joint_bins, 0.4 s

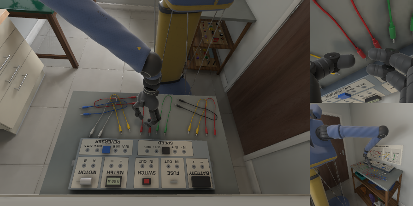R joints 87 58 -124 118 -54 -40 105, 634 -410 53, 33 -18 -93, 75 64 14, 20, tips 0 -22 158, 15 20 160, -15 20 160. Torso joints 856. Base. Camera 961 -482 793, -49 17 -86, 21 97 8

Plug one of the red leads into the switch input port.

123 128 129 125 132 126 124 33 128 128 128 128 128 128 128 128 128 128 128 128 128
